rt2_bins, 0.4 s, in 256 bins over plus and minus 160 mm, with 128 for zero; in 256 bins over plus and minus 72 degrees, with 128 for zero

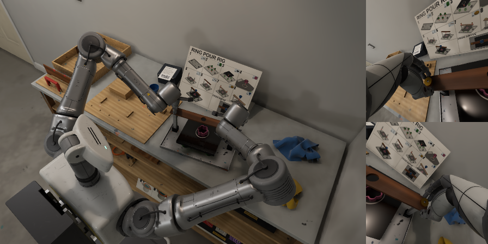R 668 -195 1040, 0 0 -100, 98 19 0, 33, tips 15 26 134, 26 75 135, 6 75 135, -10 43 71. L 584 94 1040, 0 0 -100, -75 -66 0, 33, tips 15 -26 134, 26 -75 135, 7 -75 135, -10 -44 71. Base. Camera -76 -501 2002, 49 41 -77, 63 -77 0

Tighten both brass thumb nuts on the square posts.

0 128 128 128 128 128 129 213 129 133 128 128 126 128 128 122 128 128 128 128 128 129 128 128 128 129 213 128 125 128 128 133 128 128 133 128 128 128 128 128 128 128
